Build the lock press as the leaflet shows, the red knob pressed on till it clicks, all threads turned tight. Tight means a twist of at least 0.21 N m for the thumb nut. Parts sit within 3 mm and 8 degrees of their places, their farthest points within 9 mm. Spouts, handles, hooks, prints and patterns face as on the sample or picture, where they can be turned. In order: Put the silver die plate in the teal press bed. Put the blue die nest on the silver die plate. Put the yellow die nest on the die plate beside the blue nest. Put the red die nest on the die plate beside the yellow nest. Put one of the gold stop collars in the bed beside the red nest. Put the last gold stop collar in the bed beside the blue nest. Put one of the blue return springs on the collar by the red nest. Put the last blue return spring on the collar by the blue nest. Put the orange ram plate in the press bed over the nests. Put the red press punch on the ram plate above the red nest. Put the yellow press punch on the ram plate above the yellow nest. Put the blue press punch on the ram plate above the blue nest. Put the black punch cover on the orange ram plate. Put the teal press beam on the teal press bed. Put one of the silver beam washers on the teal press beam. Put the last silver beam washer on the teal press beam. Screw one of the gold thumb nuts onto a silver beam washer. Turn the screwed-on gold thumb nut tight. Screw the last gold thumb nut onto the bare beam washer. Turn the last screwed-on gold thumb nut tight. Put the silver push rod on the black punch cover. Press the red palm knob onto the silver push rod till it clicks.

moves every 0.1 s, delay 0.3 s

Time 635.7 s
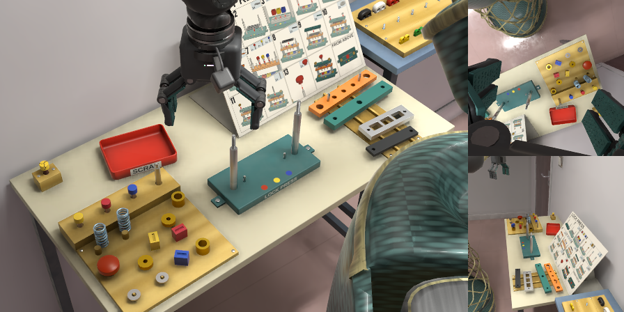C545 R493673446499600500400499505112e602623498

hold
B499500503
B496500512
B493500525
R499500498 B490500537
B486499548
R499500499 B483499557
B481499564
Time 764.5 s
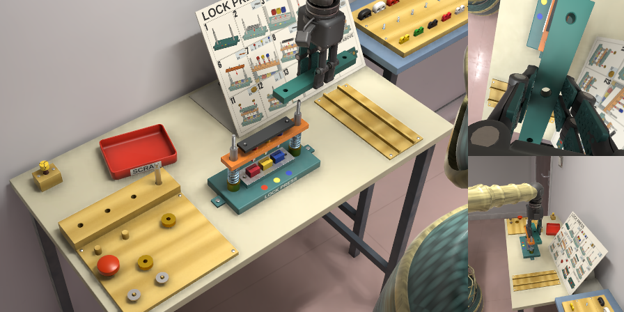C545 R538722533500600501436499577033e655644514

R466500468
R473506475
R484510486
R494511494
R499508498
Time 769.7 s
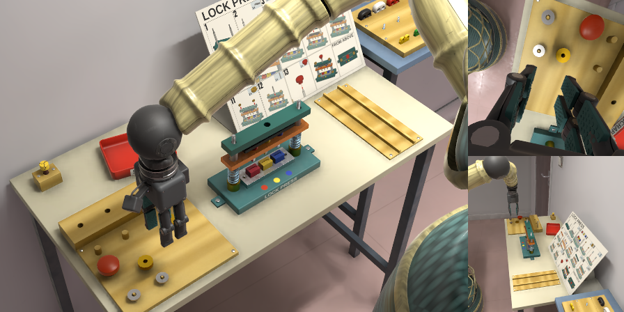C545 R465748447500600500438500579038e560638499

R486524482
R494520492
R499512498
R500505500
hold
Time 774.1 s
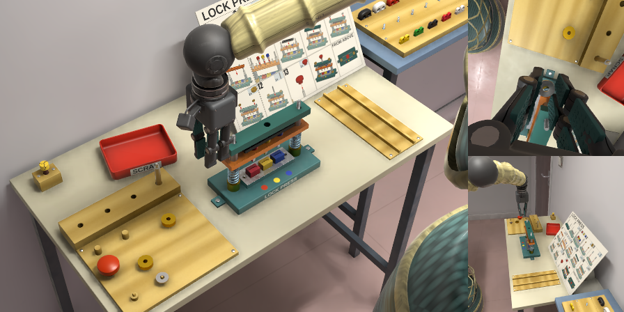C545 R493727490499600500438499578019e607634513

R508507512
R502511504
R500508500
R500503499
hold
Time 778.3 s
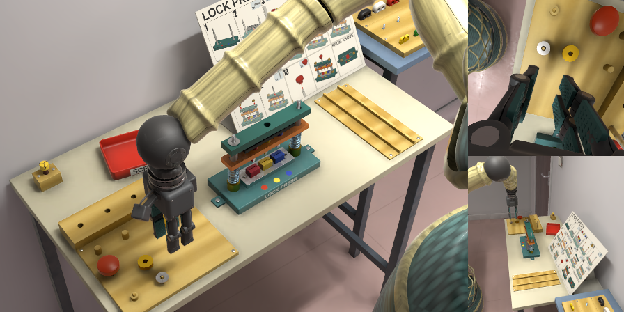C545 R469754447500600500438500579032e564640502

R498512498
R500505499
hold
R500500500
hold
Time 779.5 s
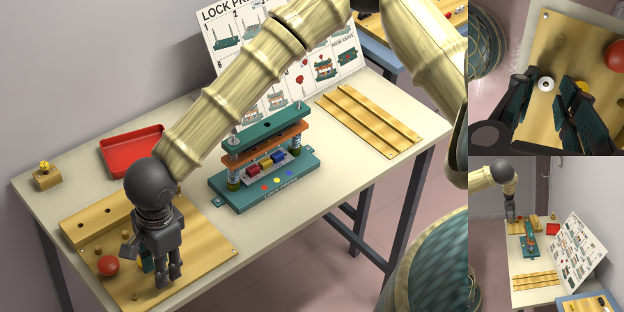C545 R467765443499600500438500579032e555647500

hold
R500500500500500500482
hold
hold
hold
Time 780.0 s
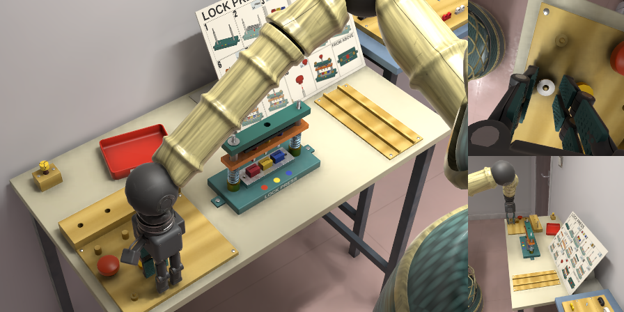C545 R467767443499600500438500578032e554648500

R500498500
R500493500500500500494
R502487501
R509483508
R518482516
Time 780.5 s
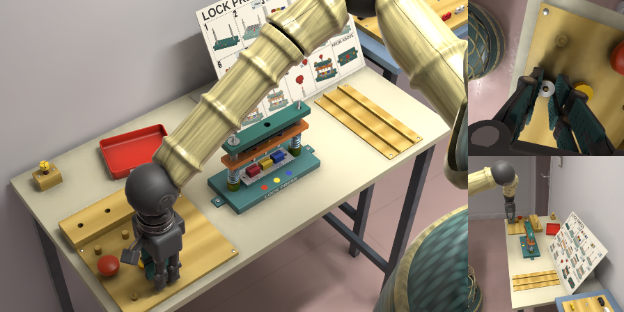C545 R467766443499600500438500578019e555647500

R527481524
R534481529
R536480531
R537481532
R537481532
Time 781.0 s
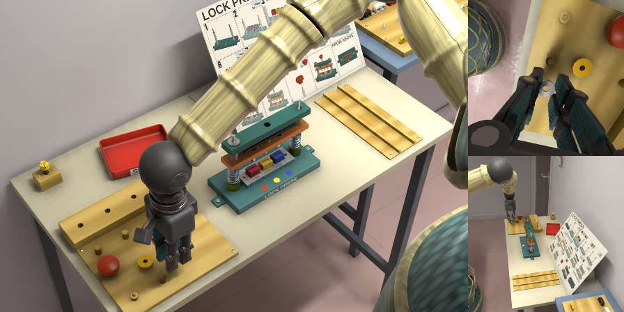C545 R477757452499600500438499578019e571640506

R537481531
R536480531
R536481532
R534481534
R533481535
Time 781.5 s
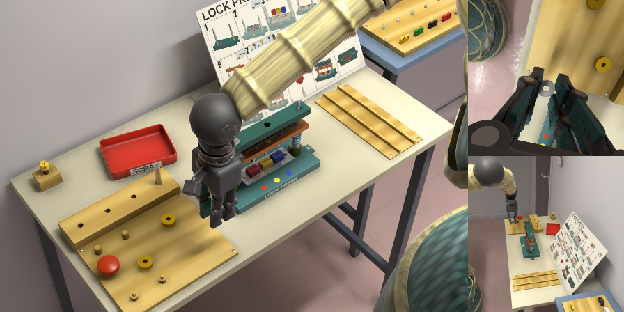C545 R497747469498600500438499578019e600635513

R531481536
R529482538
R527481541
R525482542
R522482544
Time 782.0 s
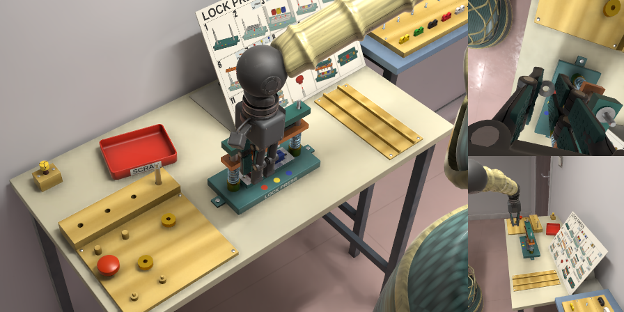C545 R515736488498600500438499578019e628635515

R520483544
R518483545
R517484544
R514492536
R510500527
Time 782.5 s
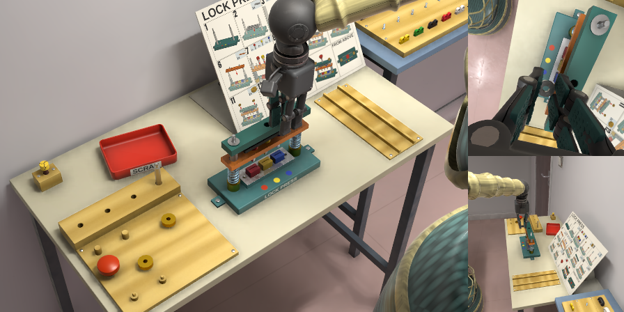C545 R528727512499600500438499578019e646638513

R506507516
R502509506
R500507501
R499504499
hold
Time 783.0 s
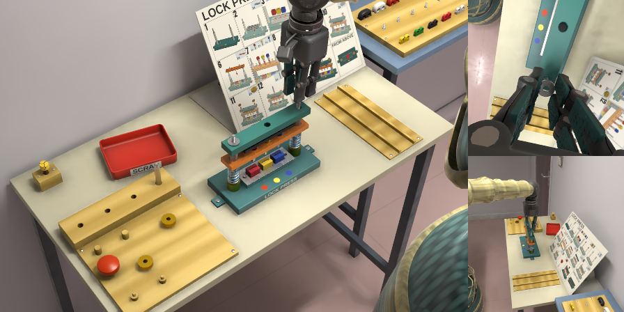C545 R534725527499600500438499578019e651641513

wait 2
R500500500
hold
R499503499
R499506499
R499508499
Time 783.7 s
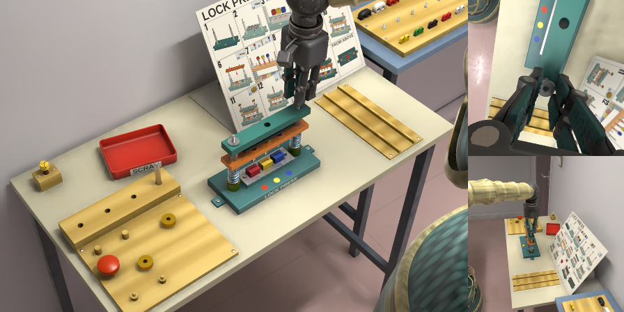C545 R534727527499600500438499578019e651641514

R500508499500501500500
R500509500
R500509500
R500508500
R500505499
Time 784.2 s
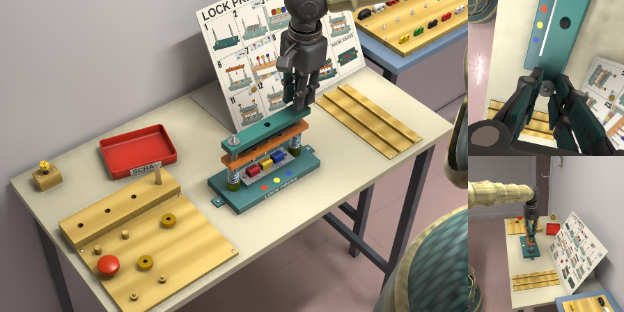C545 R534731527499600500438499579019e650643515

R500502499
hold
hold
R500501500500500500513
hold
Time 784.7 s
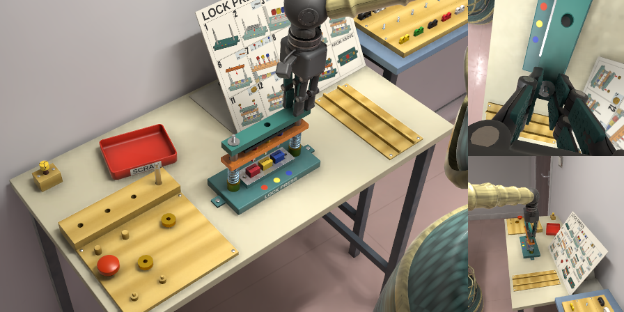C545 R534734527499600500438499579019e650643515

hold
hold
R499498499
R498493498
R492489494501500500511
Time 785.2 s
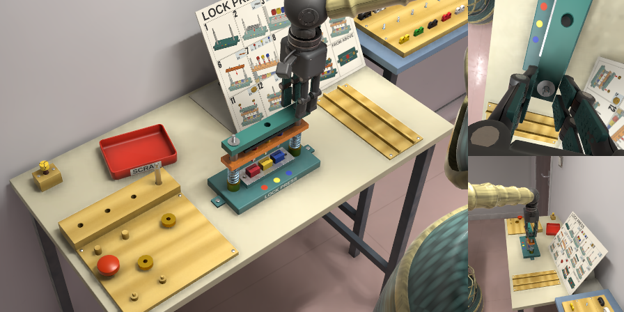C545 R534734527499600500438499579032e650643515

R482488487501499500500
R471491479
R463493474500499500500e465492503
R459494470499498500500
R458494469
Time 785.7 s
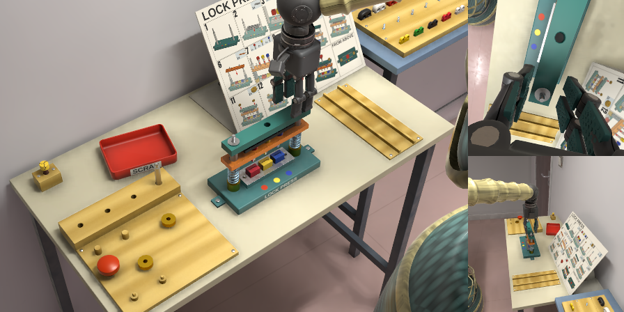C545 R526729522499600501438499578043e643639515

R458494469500499500500
R458495469500498500500
R458498469500498501500
R458501469500498501500
R459505469
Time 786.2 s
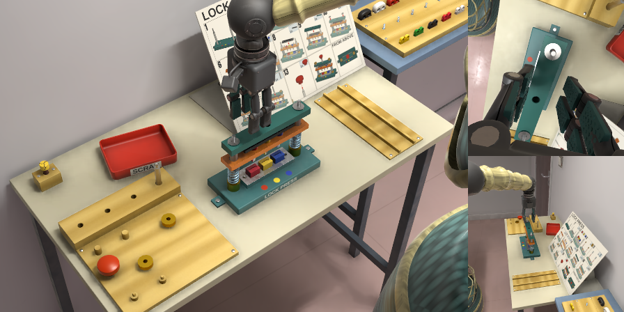C545 R504726505500600500435500576043e619634514

R459508470500499501500
R459512470500498501500
R461517472
R465525474500499500500
R472534480500499500500
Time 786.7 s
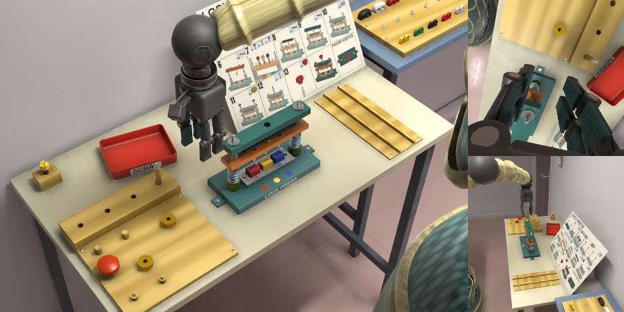C545 R479731487499600500433499574043e593633510

R481543486
R490548493
R497545498
R501535500
R501523500
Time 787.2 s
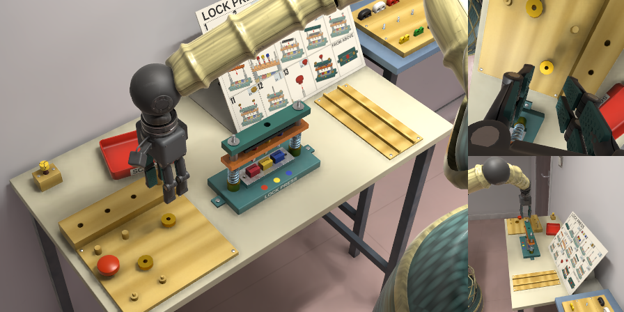C545 R467749478500600500432500574043e573642508

R501513500
R500505500
R500501500
hold
hold
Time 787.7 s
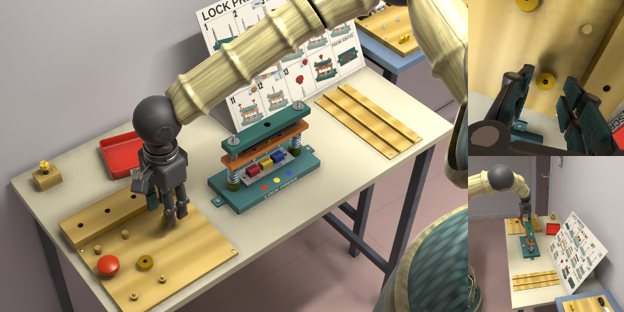C545 R467761478499600500432500574043e570648509

R501503500
R501507500
R501512499500499501500
R500513499
R500512500500500500500
R500508500500500500477
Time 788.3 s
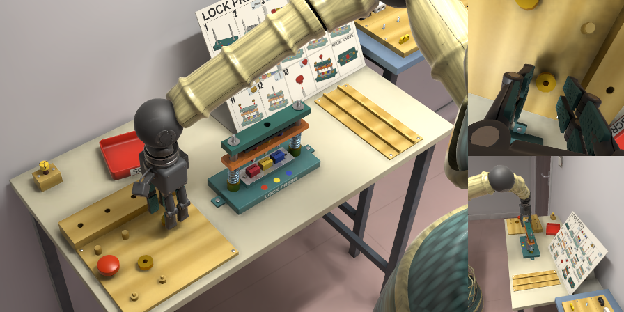C545 R468764478499600500432499573043e570650510

R500505500
hold
hold
R500499500
R500493500500500500492
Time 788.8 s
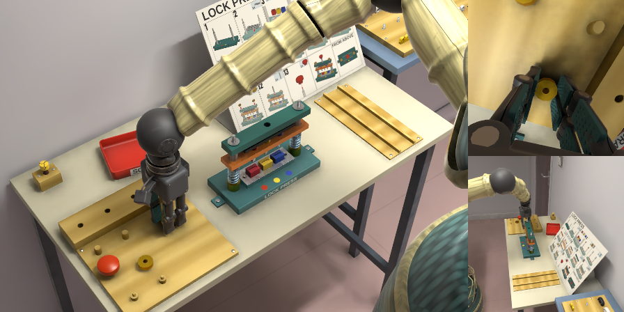C545 R468768478499600500432499573026e569652510

R501485500500499500500
R504474502500494500500
R507466504500488500500
R512464508500478499500
R517467512500468499500
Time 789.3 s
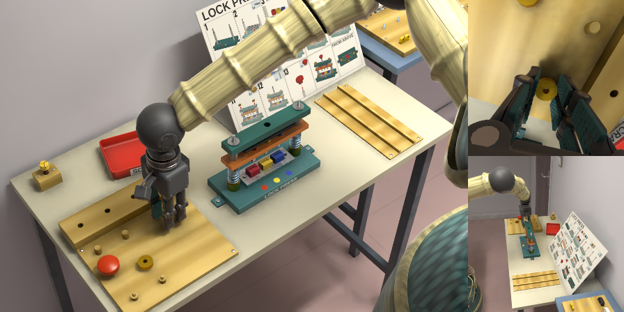C545 R469762479498600500429499570025e572649510

R520468514500464499500
R521469514500463499500
R520468514500462500500
R521469514500462500500
R521472514500463499500
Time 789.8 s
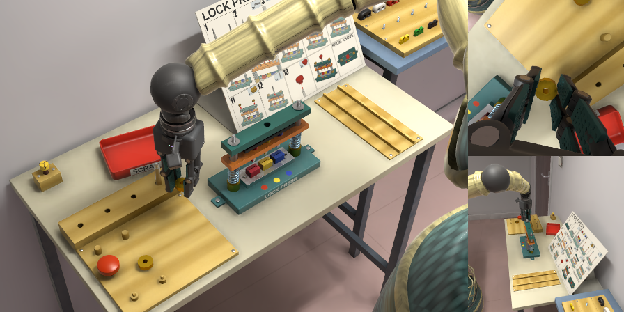C545 R478744485499600500402499521025e588644514

R520475515500462499500
R520480514500462499500
R520483514500462500500
R521487514500463500500
R520490513500464500500
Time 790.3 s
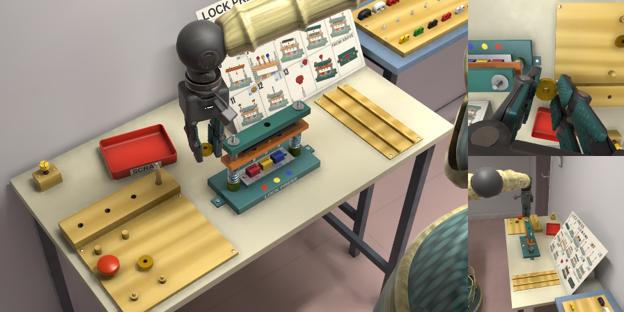C545 R489729493499600500413499451025e605645518

R517494512500468499500
R513497509500475499500
R508501506501483500500
R505503503501490500500
R502504501500496500500
